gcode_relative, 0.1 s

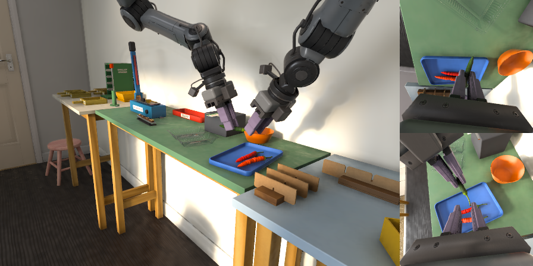R 376 -102 96, 5 59 -80, 100 -7 1, 24. L 372 -17 88, 24 -31 -92, 97 15 20, 12. Base. Camera -158 -547 276, 59 76 -28, 79 -61 1

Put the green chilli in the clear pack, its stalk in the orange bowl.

T1 G91 G1 X-0.1 Y1.0 Z0.1
T2 G91 G1 X0.1 Y0.9 Z0.5 A0.2 B-0.3 C-1.9 S9.7
